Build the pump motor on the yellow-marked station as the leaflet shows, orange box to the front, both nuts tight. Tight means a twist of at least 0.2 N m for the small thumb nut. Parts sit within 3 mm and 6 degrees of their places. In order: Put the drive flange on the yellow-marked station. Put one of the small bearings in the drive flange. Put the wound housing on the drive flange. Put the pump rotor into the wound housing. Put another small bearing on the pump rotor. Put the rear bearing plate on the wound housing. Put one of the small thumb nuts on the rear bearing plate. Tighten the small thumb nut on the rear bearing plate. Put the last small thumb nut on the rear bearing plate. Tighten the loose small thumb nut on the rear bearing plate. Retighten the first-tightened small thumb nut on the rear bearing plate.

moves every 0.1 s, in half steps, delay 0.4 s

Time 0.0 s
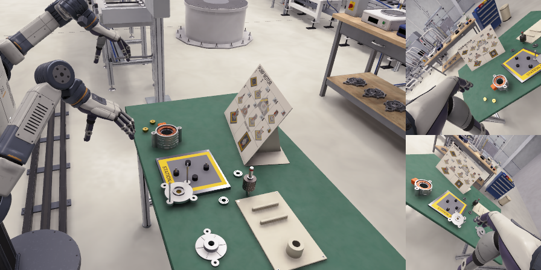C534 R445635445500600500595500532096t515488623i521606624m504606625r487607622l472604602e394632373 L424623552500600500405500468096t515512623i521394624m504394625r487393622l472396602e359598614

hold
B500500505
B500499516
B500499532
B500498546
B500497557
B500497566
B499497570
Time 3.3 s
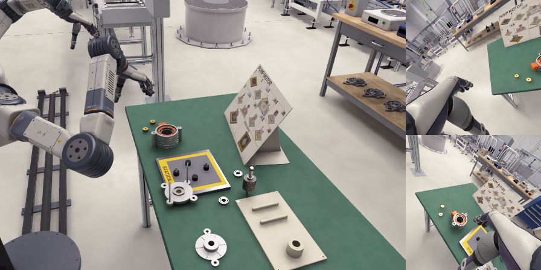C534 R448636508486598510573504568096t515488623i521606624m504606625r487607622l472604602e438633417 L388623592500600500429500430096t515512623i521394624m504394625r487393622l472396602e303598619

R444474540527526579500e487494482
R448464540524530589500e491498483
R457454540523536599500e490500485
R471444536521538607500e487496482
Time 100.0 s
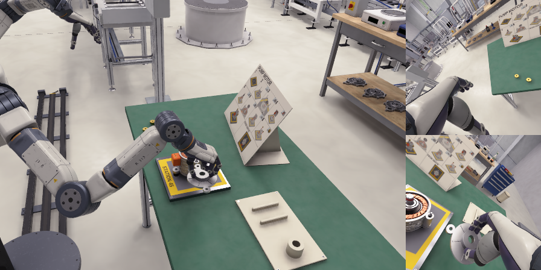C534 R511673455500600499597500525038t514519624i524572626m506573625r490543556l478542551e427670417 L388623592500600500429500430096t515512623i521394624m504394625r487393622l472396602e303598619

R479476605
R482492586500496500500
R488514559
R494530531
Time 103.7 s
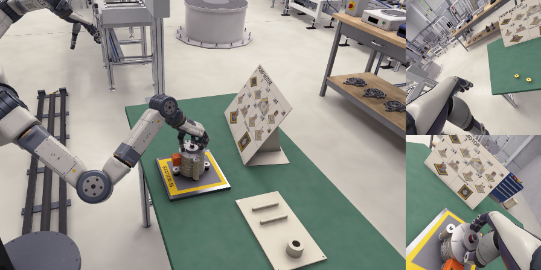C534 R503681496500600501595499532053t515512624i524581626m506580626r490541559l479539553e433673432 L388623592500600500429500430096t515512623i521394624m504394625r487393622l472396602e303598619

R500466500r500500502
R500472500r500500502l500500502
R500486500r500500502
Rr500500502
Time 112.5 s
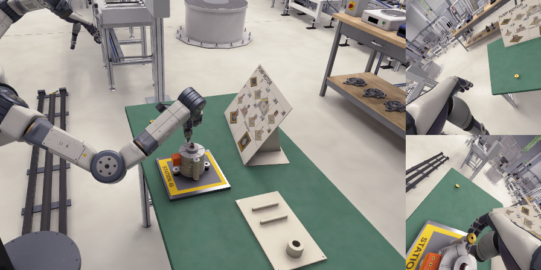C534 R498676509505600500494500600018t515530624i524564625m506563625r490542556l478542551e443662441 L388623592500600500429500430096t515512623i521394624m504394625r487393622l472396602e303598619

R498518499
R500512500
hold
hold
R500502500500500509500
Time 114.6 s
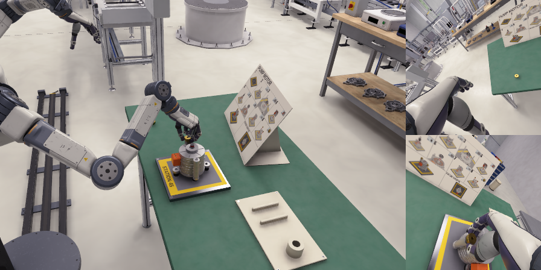C534 R498680509500600500599501488018t514530624i524563625m507563625r490543556l478542551e439671447 L388623592500600500429500430096t515512623i521394624m504394625r487393622l472396602e303598619

R502502501500544500500e536388488
R502502501500550500500e530390503
R502502501502554501500e523400517
R503502499501554503500e516414529
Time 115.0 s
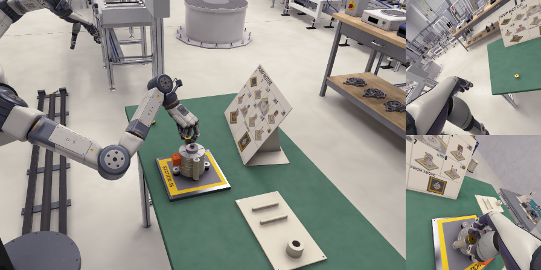C534 R498680509500600500588500453018t513530624i523563625m507564625r490543556l478542551e444664452 L388622592500600500429500430096t515512623i521394624m504394625r487393622l472396602e303598619

R502502501501564503500e511416543
R500504500502578501500t506513497e507414561 Le497498501
R502502501500580500500e501426564
R503500499500550500500
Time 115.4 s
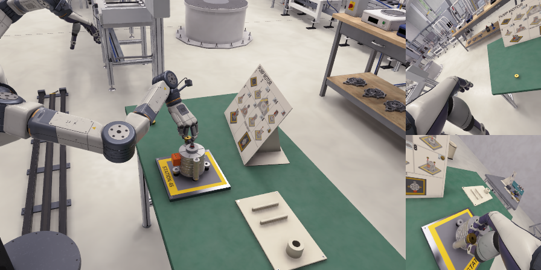C534 R498680509501600500568499427018t513530624i524563625m507564625r490543556l478542551e450643452 L388623592500600500429500430096t515512623i521394624m504394625r487393622l472396602e303598619

R503500499500520500500
R503502499
hold
R503502499500500500500t503512497i499493498
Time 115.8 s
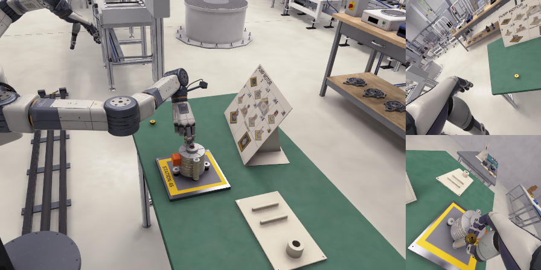C534 R498680509500600500526500404018t516530624i524563625m507563625r490543556l478542551e451627462 L388623592500600500429500430096t515512623i521394624m504394625r487393622l472396602e303597619

Rt501505499i499497499m500498499
R503502499500498500500t500499500i500501500m500501500e501488503
R502502501500468500500t500498500i500503500m500503500e497466480
R502502501500426500500t501496500i500505500m500505500e495458447
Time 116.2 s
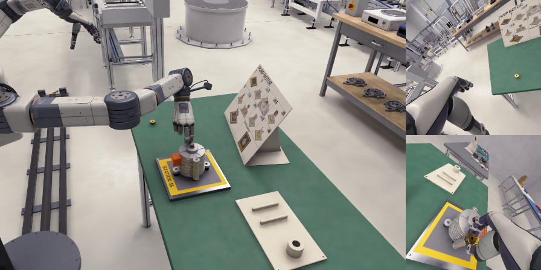C534 R498680509500600500517500402018t516530624i523563625m507563625r490543556l478542551e451626464 L388622592500600500429500430096t515512623i521394624m504394625r487393622l472396602e303597619

R501500498500396500500t500494500i500506500m500506500r500499502l500499502
R499500497500388500500t500496500i500504500m500507500r500500504l500499503
R499502497500388500500m500506500r500499504l501497504
R500502500502388501500r500497504l501499505
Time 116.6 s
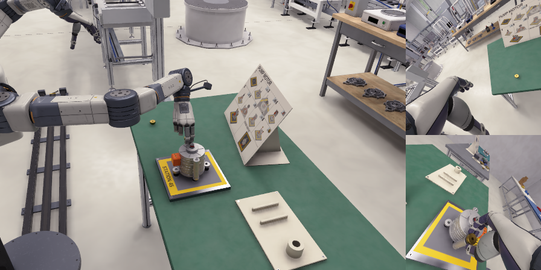C534 R498680509500600500524500403022t515528624i524565626m507565625r490543556l478542551e451623463 L388623592500600500429500430096t515512623i521394624m504394625r487393622l472396602e303597619

R500500500502388501500m500501500r500498504
R500498500501386498500m500498500r500499505l500500503
R500498500501388498500e467514415
R501498498503394499500l500500501
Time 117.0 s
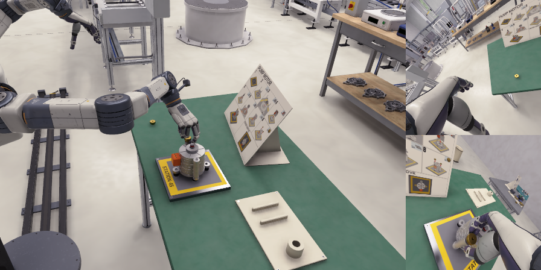C534 R498680509500600499583500444033t515523624i523570625m507572625r490542560l478540554e449620446 L388623592500600500429500430096t515512623i521394624m504394625r487393622l472396602e303597619

R503498499503400499500
R503498499503410499500
R503498499502416501500
R503498499502416501500
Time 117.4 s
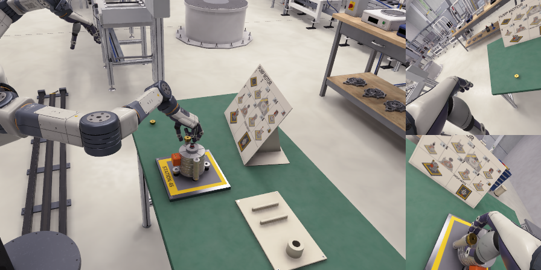C534 R498680509500600499598501518033t515523624i523570625m507571625r490540565l478539559e444624427 L388623592500600500429500430096t515512623i521394624m504394625r487393622l472396602e303597619

R503500499502416501500
R502498501503416499500
R502498501501408498500
R500500500500406500500
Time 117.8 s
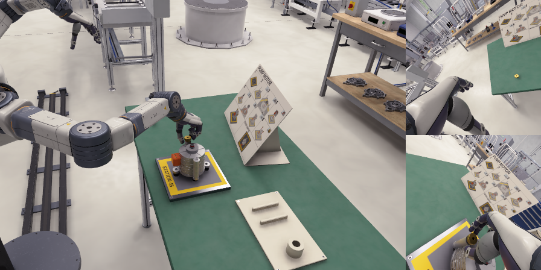C534 R498680509500600499568501574033t515523624i523570625m507571625r490540566l478539559e440626420 L388623592500600500429500430096t515512623i521394624m504394625r487393622l472396602e303597619

R499500502502434501500
R499500502502470501500
hold
hold
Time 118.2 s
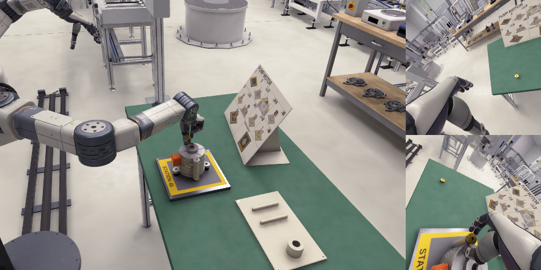C534 R498680509500600499515501599033t515523624i523570625m507571625r490540566l478539559e443627425 L388623592500600500429500430096t515512623i521394624m504394625r487393622l472396602e303597619

hold
hold
hold
R502502501
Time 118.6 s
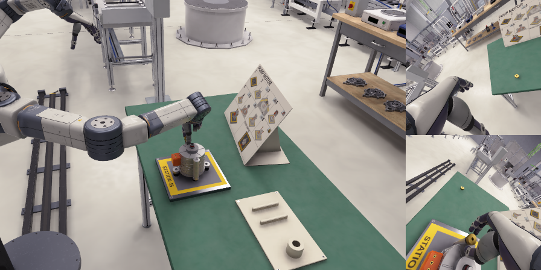C534 R498680509500600500485500599033t515523624i523570625m507571625r490540566l478539559e446628431 L388623592500600500429500430096t515512623i521394624m504394625r487393622l472396602e303597619

hold
hold
hold
R500498500t500510500i500495500m500490500
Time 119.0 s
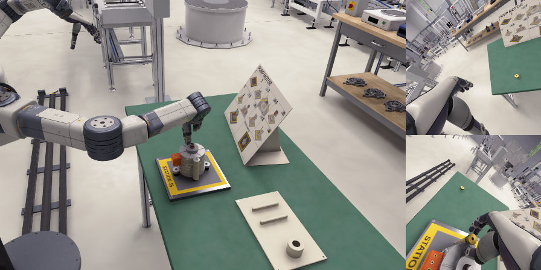C534 R498680509500600500486500599033t515523624i523570625m507571625r490540566l478539559e446628431 L388623592500600500429500430096t515512623i521394624m504394625r487393622l472396602e303597619

R500496500500498500500
Rt500505500i500495500m500495500
R499496502500500500500t500499500i500494500
R499498502t500503499i500499499m500499499
R500498500500508500500t500509498i500498499m499496499r500500499
R500500500500538500500t501514497i499498499m499495499r500500497l501500497
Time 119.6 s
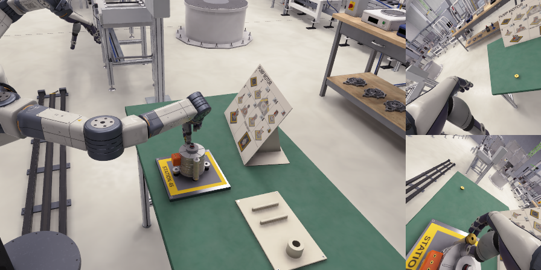C534 R498680509500600500485500599022t515528625i524567626m507564625r490540566l478539559e446628431 L388623592500600500429500430096t515512623i521394624m504394625r487393622l472396602e303597619

R500500500500572500500
R498498499500590500500i499496499m500495498r500500497
R499498502501590498500r500500497l501501498
R501500503500586500500t501512496i499494498m500493497l501501498
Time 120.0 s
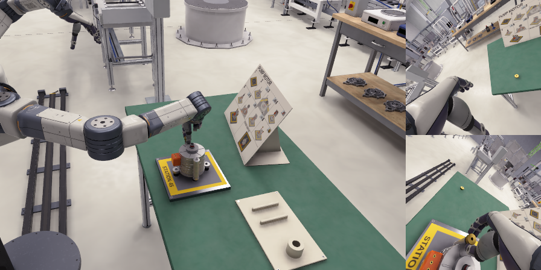C534 R498680509500600500487500599020t515528625i524564625m506563625r490540566l478539559e446628431 L388623592500600500429500430096t515512623i521394624m504394625r487393622l472396602e303597619

R501500503500584500500t501514496r500500497l500500498
R499500502500586500500t502515495i499494498l500500498e502488505
R499498502500588500500r500501497l500500498
R501500503500596500500l500501498
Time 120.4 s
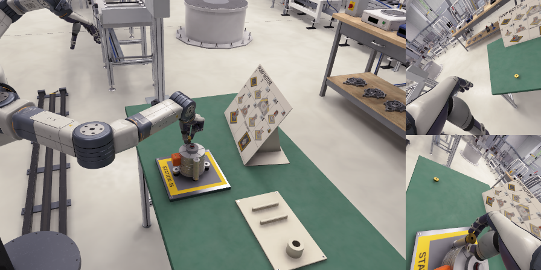C534 R498680509500600499540501592019t515530625i523564625m506563625r490540562l479540556e441628421 L388623592500600500429500430096t515512623i521394624m504394625r487393622l472396602e303597619

R501500503500604500500m500493497
R501498503498612499500r499501498l500501499e532478575
R502498501497614501500
R502498501497616501500
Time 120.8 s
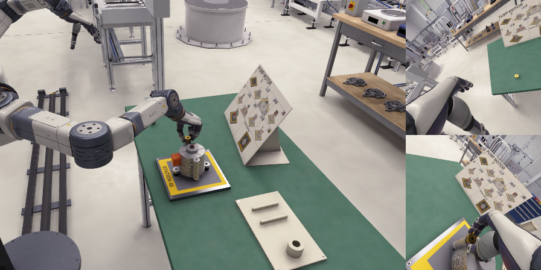C534 R498680509500600500584500555018t514530624i523564625m506563625r490540559l479540553e441626421 L388623592500600500429500430096t515512623i521394624m504394625r487393622l472396602e303597619

R502500501497614501500r500502499l500501499
R502498501497616501500e522496608
R502498501497616501500
R499500502499614502500e510494606
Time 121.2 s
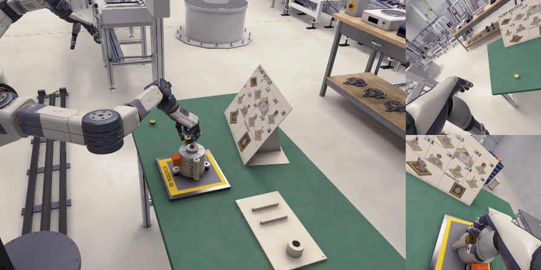C534 R498680509500600501599500484018t514530624i523563625m506562625r490541556l478541552e446623434 L388623592500600500429500430096t515512623i521394624m504394625r487393622l472396602e303597619

R499500502499602502500e500478591
R500498500499564502500
hold
R500498500t504515496m500492497
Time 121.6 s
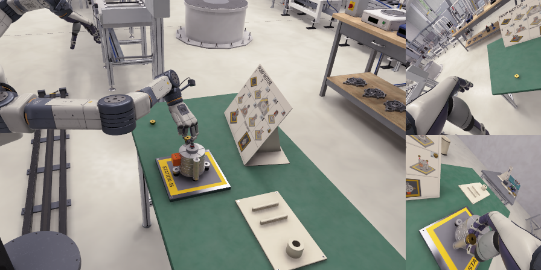C534 R498680509501600501558500419018t513529624i523563625m506562625r490543556l478542551e451622454 L388622592500600500429500430096t515512623i521394624m504394625r487393622l472396602e303597619

hold
Rt504514496i500496499m500493497
Rt502506499i500498500m500497499
Rt500499500i500501500m500501500
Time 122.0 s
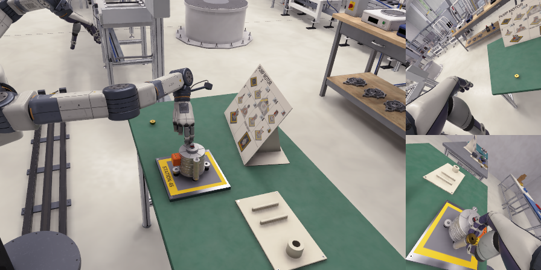C534 R498680509501600500515500401018t514530624i523563625m506563625r490543556l478542551e451620465 L388623592500600500429500430096t515512623i521394624m504394625r487393622l472396602e303597619

R500498500499470502500t500497500i499502500m500502500
R500500500499426502500t500496500i500504500m500504500e498484446
R500500500499396502500t500495500i500506500m500506500r500499502l500499501
R498500499499388502500t501496500i500503500m500506500r500498506l501497503
R499500497500388500500t501498500i500502500m500504500r500499504l501498506e485500398
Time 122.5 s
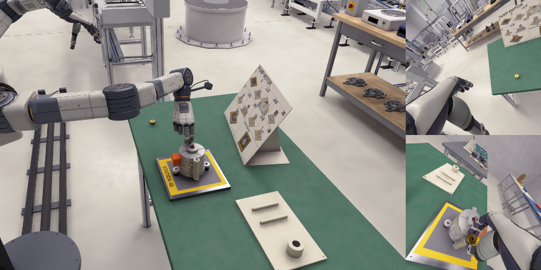C534 R498680509501600500517500401021t514528624i524564625m506564625r490543556l478542551e451620465 L388623592500600500429500430096t515512623i521394624m504394625r487393622l472396602e303597619

R498500499502386501500m500501500r500497504l500499503
R498500499502386501500m500499500r500498504l500500502
R498500499500390500500l500500502e469516403
R501500498501392498500
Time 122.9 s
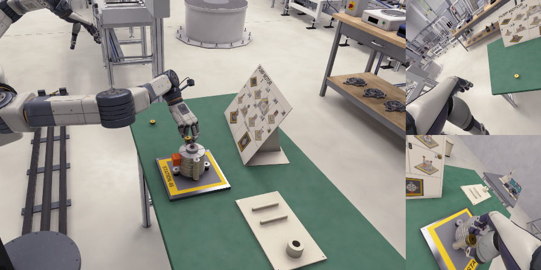C534 R498680509500600499576500435032t514523624i523569625m506571625r490541559l478540553e450618452 L388623592500600500429500430096t515512623i521394624m504394625r487393622l472396602e303597619

R500500500502394501500r500500502
R501500498502402501500l500500502
R504500497502410501500r500501501
R504500497502414501500r500501501l501500501
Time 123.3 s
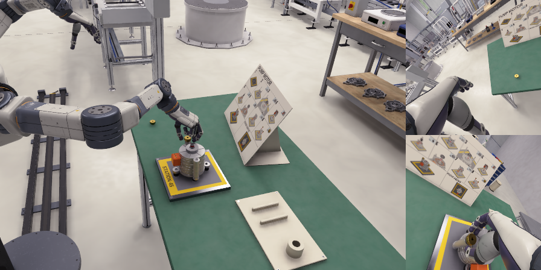C534 R498680509500600499600500507032t514523624i523570625m506571625r490539564l478540557e445620432 L388623592500600500429500430096t515512623i521394624m504394625r487393622l472396602e303597619

R503500499502416501500l501500501
R502500501502416501500e504500509
R502500501502416501500l500499501
R502498501500408500500e522520539
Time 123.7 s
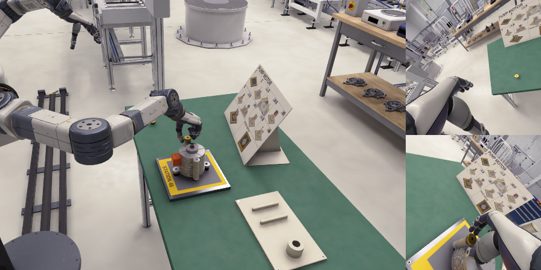C534 R498680509500600499574501568032t514523624i523570625m506570625r490540565l478540559e441624421 L388623592500600500429500430096t515512623i521394624m504394625r487393622l472396602e303598619

R500500500500406500500
R500502500502432501500
R502500501503470499500
hold
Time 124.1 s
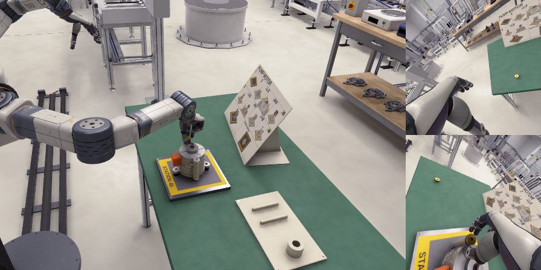C534 R498680509500600499524501597032t514523624i523570625m506570625r490540566l479539560e442624423 L388623592500600500429500430096t515512623i521394624m504394625r487393622l472396602e303597619

hold
R498500499500500500500
Rt501505500i500491500m500490500
R500502500i500490500
